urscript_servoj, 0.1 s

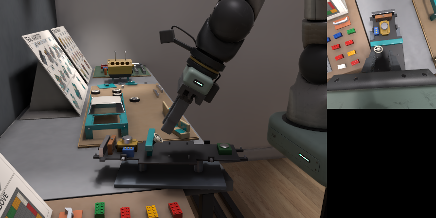R joints -23 12 4 130 -52 24 87, 474 145 120, 48 -10 -87, -24 -97 -1, 30. Torso joints 458. Base. Camera 581 687 323, -17 -94 -30, -98 17 0
servoj([-0.4040, 0.2028, 0.0739, 2.2630, -0.9107, 0.4204, 1.5131])
rq_move(186)
set_torso([0.458])
set_base([0.000, 0.000, 0.0000])

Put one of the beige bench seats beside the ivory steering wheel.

servoj([-0.2650, 0.1254, 0.1104, 2.2907, -0.5907, 0.4442, 1.2899])
